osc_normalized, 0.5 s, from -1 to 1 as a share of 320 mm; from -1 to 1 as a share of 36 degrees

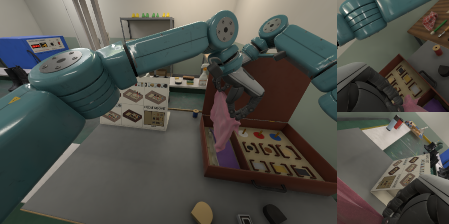R 602 -227 281, 0 0 -100, 18 98 0, 0, tips 16 41 123, 22 55 125, 4 54 125. L 426 -200 280, -1 0 -100, 16 99 0, 0, tips 16 -42 123, 22 -55 125, 4 -52 123. Base. Head 0 37. Camera 161 0 489, 80 0 -60, 0 -100 0

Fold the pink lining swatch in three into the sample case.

[-0.005, -0.028, -0.085, 0.000, 0.000, 0.000, 1.00, 0.000, 0.000, 0.000, 0.000, 0.000, 0.000, 0.000, 0.000, 0.000, -0.004, -0.030, -0.085, 0.000, 0.000, 0.000, 1.00, 0.000, 0.000, 0.000, 0.000, 0.000, 0.000, 0.000, 0.000, 0.000, 0.000, 0.000, 0.000, 0.000, 0.000]
